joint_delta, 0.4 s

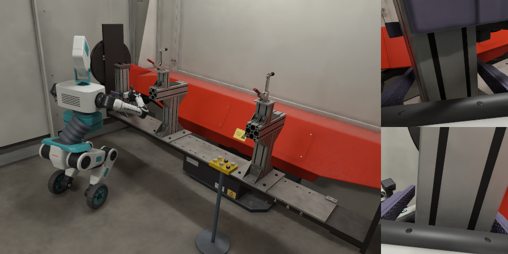R joints 60 27 -60 79 -38 37 -78, 586 73 223, 19 98 1, 98 -19 0, 128. L joints 49 41 -72 101 -48 -11 -74, 603 4 133, 70 -72 -1, -72 -70 -1, 128. Torso joints 39. Base. Camera -1538 -1502 1043, 85 33 -41, 39 -92 7

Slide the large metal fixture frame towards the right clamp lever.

R495507497545498506496500 L515504473534504501486500 B500500500
